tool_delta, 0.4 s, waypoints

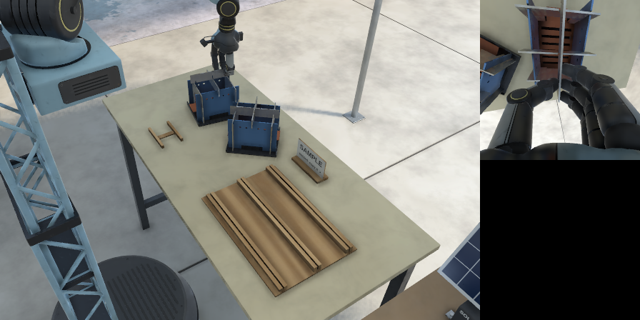R -60 903 1525, -6 99 9, -36 -10 93, 0, tips 0 -12 175, 30 8 177, 0 8 178, -30 8 177. Camera 1940, 0 67 74, 100 0 0

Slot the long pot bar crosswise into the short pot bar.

R500499510500500500500t500523488i500489495m500487494r500490496
